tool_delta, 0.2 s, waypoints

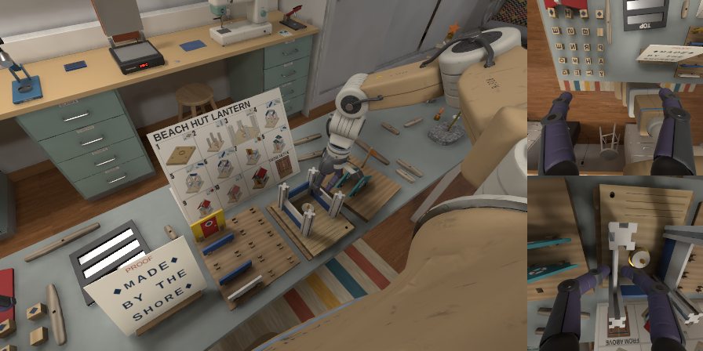R 182 593 471, -6 100 -5, -83 -8 -55, 15, tips 0 -16 146, 0 16 146. L -378 335 43, 0 100 0, 79 0 62, 126, tips 0 75 146, 0 -74 147. Base. Head -38 48. Camera 679, 0 75 66, 100 0 0

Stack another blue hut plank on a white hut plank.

R502514457500500497499t500500500i500501500 L499500500 B500500500
